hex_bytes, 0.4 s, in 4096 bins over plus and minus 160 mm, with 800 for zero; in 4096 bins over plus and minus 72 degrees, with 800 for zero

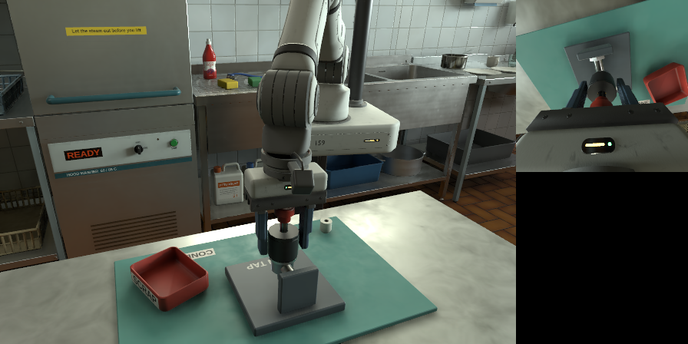R 41 335 491, 0 100 1, -97 1 -24, 55. Base. Camera 439, 0 40 91, 100 -1 0

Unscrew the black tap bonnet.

8028047FE8017FF7FCD97800800800
